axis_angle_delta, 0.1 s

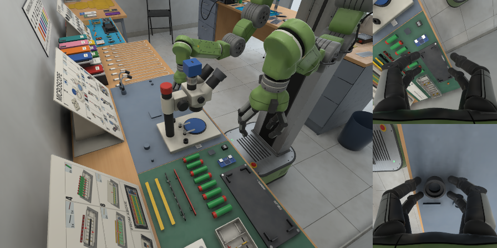R 554 -124 23, 0 0 -100, 100 -1 0, 52, tips 18 -34 147, 18 34 147, -18 34 146, -18 -34 147. L 527 343 200, -1 0 -100, -86 50 1, 59, tips 18 38 147, 18 -37 147, -18 -38 147, -18 38 147. Base. Camera 892 616 614, -31 -65 -70, -90 43 0

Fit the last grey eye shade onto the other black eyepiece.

right position: 0.0 0.0 0.0; rotation: 0.08 -1.00 -0.05 0.1; gripper: 4.8; thumb: 0.0 0.3 0.0; index: 0.0 -0.3 0.0; middle: 0.0 -0.3 0.0; ring: 0.0 0.3 0.0
left position: 0.0 0.0 0.0; gripper: 5.9; thumb: 0.0 0.0 0.0; index: 0.0 0.0 0.0; middle: 0.0 0.0 0.0; ring: 0.0 0.0 0.0
base: 0.0 0.0 0.0
